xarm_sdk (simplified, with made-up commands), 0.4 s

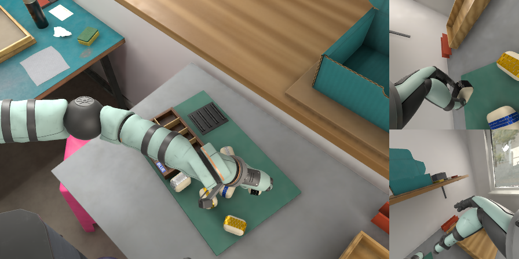R 451 -255 399, 69 56 -45, 67 -73 12, 81, tips 13 -10 103, 18 89 104, 3 90 105. L 654 -50 94, 29 34 -90, -77 64 0, 17, tips 13 -18 104, 12 -59 106, 6 -37 58. Base. Camera 406 -331 863, 20 52 -83, 90 -43 -6
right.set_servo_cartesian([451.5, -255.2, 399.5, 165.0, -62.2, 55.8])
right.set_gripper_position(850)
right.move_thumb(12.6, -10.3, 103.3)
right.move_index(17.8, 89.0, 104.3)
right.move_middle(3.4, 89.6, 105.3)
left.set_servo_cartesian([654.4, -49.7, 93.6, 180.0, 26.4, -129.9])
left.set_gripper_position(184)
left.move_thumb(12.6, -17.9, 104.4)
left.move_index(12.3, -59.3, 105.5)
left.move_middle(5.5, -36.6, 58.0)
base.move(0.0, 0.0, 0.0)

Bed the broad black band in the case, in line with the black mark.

right.set_servo_cartesian([451.6, -254.0, 399.7, 164.8, -62.2, 56.0])
left.set_servo_cartesian([619.9, 33.8, 100.7, 179.9, 26.2, -143.1])
left.set_gripper_position(25)
left.move_thumb(12.6, -22.5, 103.7)
left.move_index(12.7, -54.8, 104.8)
left.move_middle(5.5, -36.6, 57.8)
base.move(0.1, -0.1, 0.0)
